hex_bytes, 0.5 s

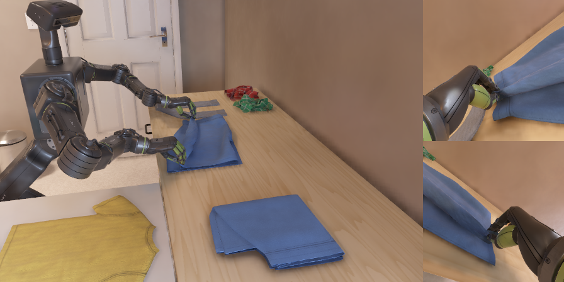R -122 605 1185, 57 82 11, 80 -58 16, 0, tips 16 36 124, 21 52 126, 6 51 126, -13 48 122, -28 50 109. L -98 605 1632, 55 83 13, -81 56 -17, 0, tips 15 -36 123, 22 -48 125, 5 -47 125, -13 -49 122, -28 -51 110. Base. Camera 1423, -1 41 91, 100 2 0

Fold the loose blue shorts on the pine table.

7FE8047DA80080080099F7E45F88858099BF8407F596A82080C8FF7FB8139047F07FC8037DA8008008009B07E49D387880B64684C7F36A182A8067087EC80C70E7F1800800800
